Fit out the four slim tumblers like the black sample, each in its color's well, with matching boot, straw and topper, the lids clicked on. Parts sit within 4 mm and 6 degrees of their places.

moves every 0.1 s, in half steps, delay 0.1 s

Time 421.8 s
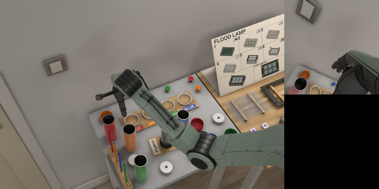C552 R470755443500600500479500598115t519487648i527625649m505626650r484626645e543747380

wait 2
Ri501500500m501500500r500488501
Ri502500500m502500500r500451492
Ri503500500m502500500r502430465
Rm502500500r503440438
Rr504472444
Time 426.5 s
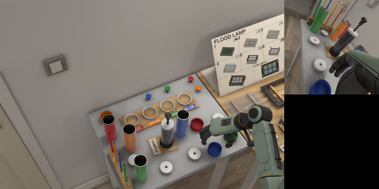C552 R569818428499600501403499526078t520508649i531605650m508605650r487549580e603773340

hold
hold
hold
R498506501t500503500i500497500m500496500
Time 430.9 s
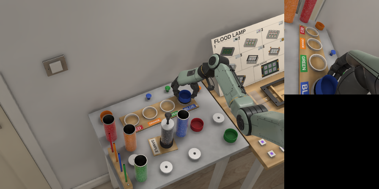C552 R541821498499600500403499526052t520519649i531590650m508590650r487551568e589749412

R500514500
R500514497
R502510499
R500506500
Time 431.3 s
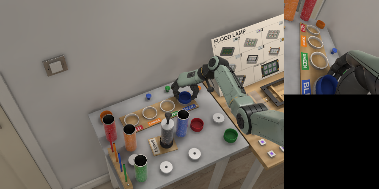C552 R541824498499600500403499526052t520519649i531590650m508590650r487551568e589748413

hold
hold
Rt501510499i499495500m500495499r500501500
Rt500503500i500498500m500498500
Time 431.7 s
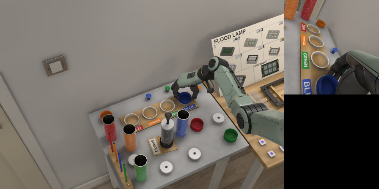C552 R541825498499600500403499526053t520519649i531590650m508590650r487551568e589748413

Rt500499500i500501500m500501500r500499500
Rr500499500
Rt500499500i500501500m500501500
Ri500501500m500501500
Rt500497500i500503500m500503500
Rt500494500i500507500m500509500r500499503
Rt500492500i500510500m500510500r500499506
Rt500493500i500510500m500509500r500498509
Ri500506500r500499507
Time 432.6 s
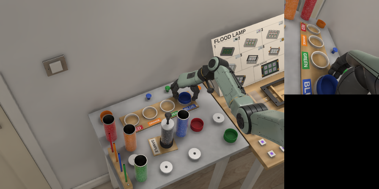C552 R541825498499600500403499526065t520513649i531597650m508598650r487550569e589748413

Rr500499506
Rr500500503
Rr500500502
R500496500
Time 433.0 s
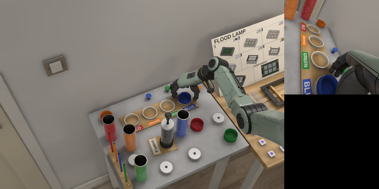C552 R541825498499600500403499526078t520507649i531604650m508604650r487548579e589748413

R500480500
R503464498
R513460484
R527468466
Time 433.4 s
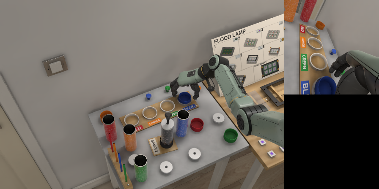C552 R541821498499600500403499526078t520507649i531604650m508604650r487548579e590750411

R543476448
R554478440
R566482435
R575486436
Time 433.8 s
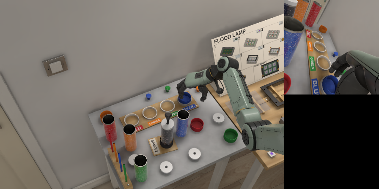C552 R550814488499600501403499526078t520507649i531604650m508604650r487548579e595759399

R576498438
R577508437
R574514432
R567516427
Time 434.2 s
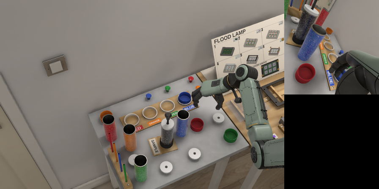C552 R567813474499600501403499526078t520507649i531604650m508604650r487548579e601766385

R562516423
R559516420
R558516421
R553518428
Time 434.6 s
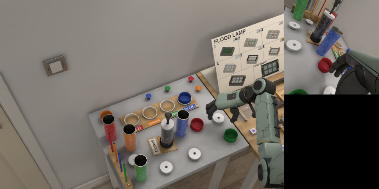C552 R581816457499600501403499526078t520507649i531604650m508604650r487548579e605771369

R538518448
R521518468
R510514487
R505506496
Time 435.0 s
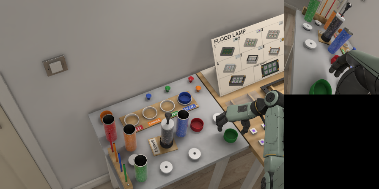C552 R589820445499600501403499526078t520507649i531604650m508604650r487548579e605773358

hold
R500500500
Rt500501500i500499500m500499500
R500506500t500505500i500496500m500495500
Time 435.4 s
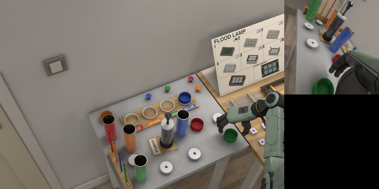C552 R590820445499600500403499526078t520507649i531604650m508604650r487548579e605773358

R500514500i500495500
R499522498t499505500i500495500m500495500
R499526498t499504500i500495500m500495500
R500524500t500504500i500495500m500495500
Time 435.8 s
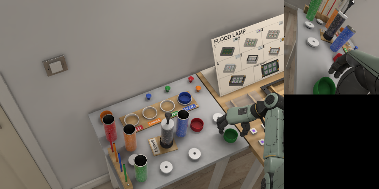C552 R590823445499600500403499526069t520512649i531600650m508600650r487548579e605773358

R500518500t500504500i500495500m500495500
Rt500504500i500495500m500494500
R500502500t500504500i500495500m500494500
Rt500504500i500495500m500494500
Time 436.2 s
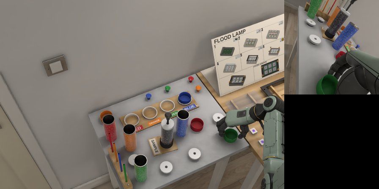C552 R590827445499600500403499526058t519516649i531594650m508593650r487548579e605773358

Rt500499500i500495500m500500499
Rt500502500i500499500m500498499
Rt500508499i499498499m500496498r500500498
Rt501514499i499497499m500494499r500500496
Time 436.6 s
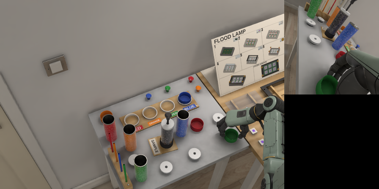C552 R590827445499600500403499526055t519516649i531590650m508591650r487548579e605773358

Rt501515498i499495499m500494499
Ri500494500m500493499r500500496
R497488502i500493499m500492498r500500497
R489472506r500500497
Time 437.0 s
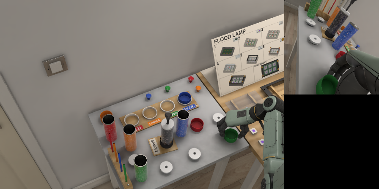C552 R590827445499600500403499526053t520519649i531590650m508591650r487548575e605773358

R466464519i499493499r500501497
R440464534
R422468543i499494499r500501497
R414470550
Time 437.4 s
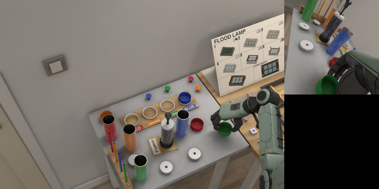C552 R580819450500600500403500526053t520518649i531590650m508590650r487549571e604772361

R412474554r500501497
R415480557
R416490558
R415498560r500502499
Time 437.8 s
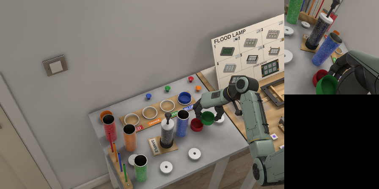C552 R561815462500600500403500526053t520518649i531590650m508590650r487550568e601770373

R412504559
R411508555
R410510553
R410510553
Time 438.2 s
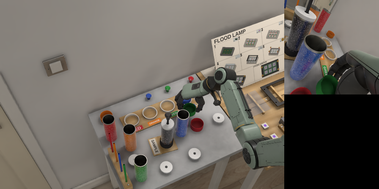C552 R541816475500600499403500526053t520518649i531590650m508590650r487552567e594765387

R414510552
R419510549
R439512535
R463514521
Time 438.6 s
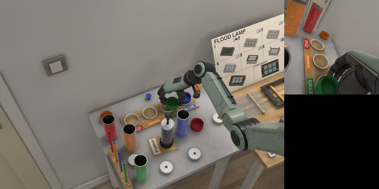C552 R523818486500600499403500526053t520518649i531590650m508590650r487552567e584756401

R485512510
hold
hold
hold
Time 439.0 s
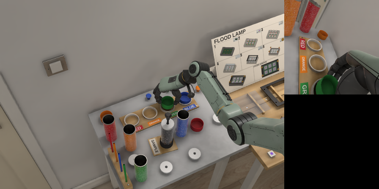C552 R519820487500600500403500526053t520518649i531590650m508590650r487552567e581752405

hold
R501506502
R501512502
R501514502
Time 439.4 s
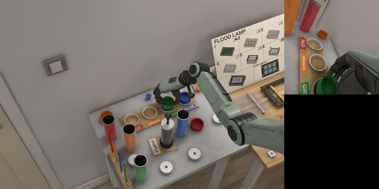C552 R519821488500600500403499526053t520518649i531590650m508590650r487552567e581753405

R502514499
R500514500
R500514500
R500508500
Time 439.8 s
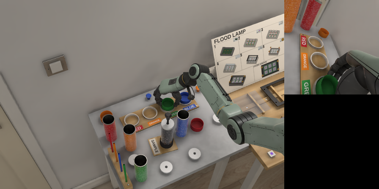C552 R520824488499600500403499526053t520518649i531590650m508590650r487552567e581752406

R502504499
hold
R500502500
hold
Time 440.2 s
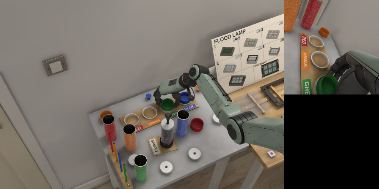C552 R520825488499600500403499526053t520518649i531590650m508590650r487552567e581752406

R500500500
Rt500510499i500496500m500494499
Rt500503500i500499500m500498500
Rt500499500i500501500m500501500
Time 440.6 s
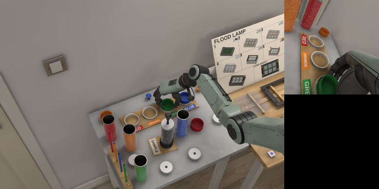C552 R520825488499600500403499526053t520518649i531590650m508590650r487552567e581752406

hold
Rt500499500i500501500m500501500
Ri500501500m500501500
Rt500497500i500503500m500503500
Rt500494500i500508500m500508500r500498503
Rt500492500i500511500m500511500r500497507
Rt500495500m500508500r500497508
Rt500498500r500498508
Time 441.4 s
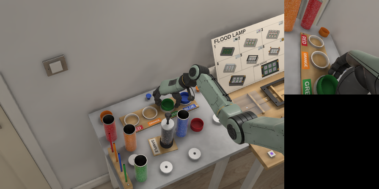C552 R520825488499600500403499526069t519511649i531599650m508599650r487550570e581752406

Rr500499506
hold
hold
R500496500
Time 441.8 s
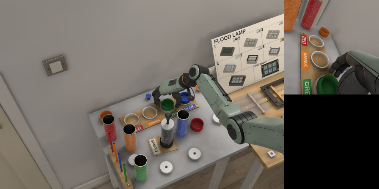C552 R520825488499600500403499526075t519509649i531603650m508603650r487548579e581752406

R500476500
R502454496
R506442482
R515436468
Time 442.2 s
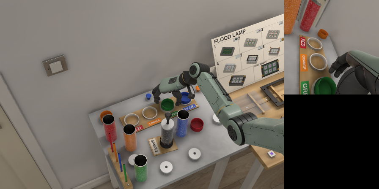C552 R520820487499600500403499526075t519509649i531603650m508603650r487548579e581753404

R521434456
R522430450
R520426448
R519424452
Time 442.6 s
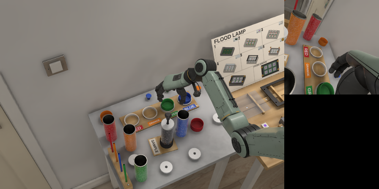C552 R524805479499600501403499526075t519509649i531603650m508603650r487548579e585760395

R521436446
R525456432
R531474422
R532486421
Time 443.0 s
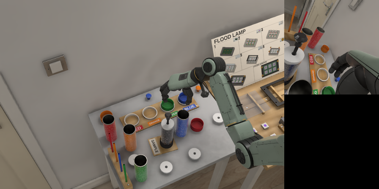C552 R528791466499600501403499526075t519509649i531603650m508603650r487548579e588764387

R525498437
R514508463
R506510485
R502508496
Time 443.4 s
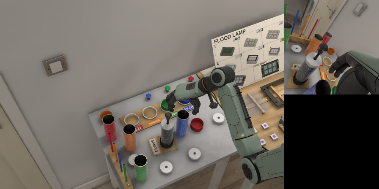C552 R534790453499600501403499526075t519509649i531603650m508603650r487548579e592769376

R500502500
hold
Rt500501500i500499500m500499500
R500508500t500505500i500496500m500496500
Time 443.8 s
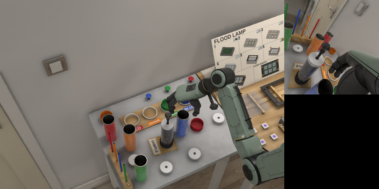C552 R534791452499600500403499526075t519509649i531603650m508603650r487548579e592769375

R500518500i500495500m500495500
R502528499t500505500i500495500m500495500
R502532499t500504500i500495500m500495500
R502530499t500504500i500495500m500495500
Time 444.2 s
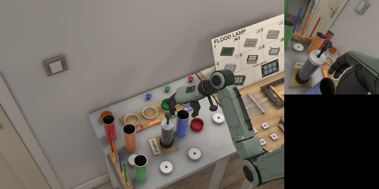C552 R534794452499600500403499526067t520513649i531599650m508599650r487548579e593769374

R500524500t500504500i500495500m500495500
R500514500t500504500i500495500m500495500
Rt500504500i500495500m500495500
R500500500t500504500i500495500m500495500
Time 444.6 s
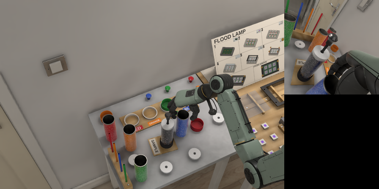C552 R534800452500600500403500526055t520518649i531592650m508592650r487548579e593770372

Rt500504500i500495500m500495500
Rt500504500i500495500m500495500
Ri499498499m500498499
Rt500511498i499496499m500496498r500501497
Rt501518497i499493499m500493498r500500496
